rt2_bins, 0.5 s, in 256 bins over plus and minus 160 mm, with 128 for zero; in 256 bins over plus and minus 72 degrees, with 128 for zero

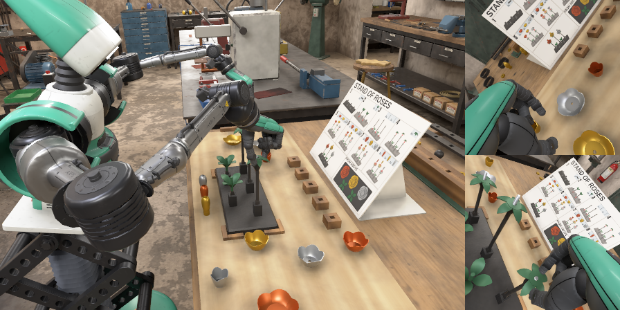R 505 -112 202, 2 6 -100, 78 62 5, 12, tips 15 27 125, 15 64 126, 7 44 68, -10 41 61, -21 40 55. L 539 401 164, 0 0 -100, -91 41 0, 22, tips 15 -21 125, 15 -73 126, 6 -44 74, -10 -40 66, -22 -39 59. Base. Camera 360 -895 598, 9 89 -44, 99 -12 -4

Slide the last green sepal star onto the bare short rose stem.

0 128 128 118 128 128 128 255 128 128 128 128 128 128 128 128 128 128 128 128 128 128 128 128 128 128 128 128 128 198 128 128 128 128 128 128 128 128 128 128 128 128 128 128 128 128 128 128
